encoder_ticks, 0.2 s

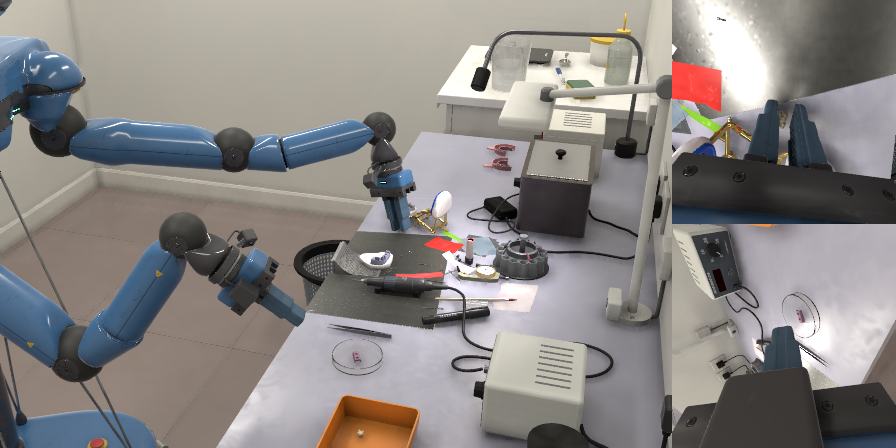R joints -12 40 105 0 -94 90, 714 -81 914, 76 17 -63, -61 -13 -78, 0. L joints 25 74 28 13 -90 44, 755 475 817, 27 -11 -96, -89 36 -29, 16. Torso joints 403. Camera 1117 -1087 1625, -28 85 -45, 95 31 -1
1913,2507,3242,2052,978,3068,0,2331,2887,2370,2190,1022,2553,16,403

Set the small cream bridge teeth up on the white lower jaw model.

1913,2507,3241,2052,979,3068,1,2331,2890,2364,2190,1025,2552,13,403
